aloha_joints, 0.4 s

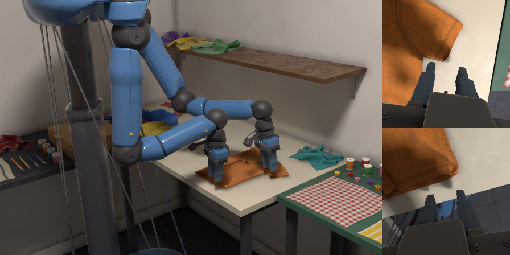R joints -19 -13 119 6 -105 1, 326 -106 56, -3 10 -99, 34 -93 -11, 32. L joints -33 25 72 -5 -90 53, 537 -59 55, 14 0 -99, 34 -94 5, 34. Torso joints 686. Base. Camera 160 -1523 766, 6 94 -34, 100 -8 -5
[-0.575, 0.436, 1.248, -0.082, -1.564, 0.926, 0.36, -0.331, -0.234, 2.077, 0.111, -1.840, 0.012, 0.34, 0.686, 0.000, 0.000, 0.000]

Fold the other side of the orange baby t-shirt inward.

[-0.531, 0.524, 1.099, -0.048, -1.551, 0.964, 0.40, -0.351, -0.171, 2.013, 0.066, -1.838, -0.063, 0.34, 0.686, 0.000, 0.000, 0.000]
